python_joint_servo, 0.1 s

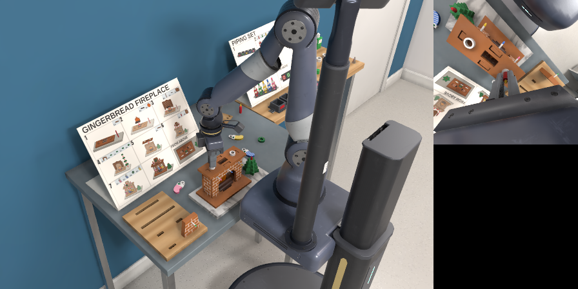R joints -30 16 120 0 45 -30, 305 140 160, -1 -1 -100, -86 50 1, 11. Torso joints 593. Base. Camera -425 840 1060, 55 -54 -63, -70 -71 0
arm.servo_j([-0.519, 0.280, 2.092, 0.001, 0.780, -0.527])
arm.gripper.move(0.011)
torso.move(0.593)
base.move(0.000, 0.000, 0.000)

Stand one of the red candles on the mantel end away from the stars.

arm.servo_j([-0.516, 0.281, 2.093, 0.000, 0.779, -0.528])
arm.gripper.move(0.022)
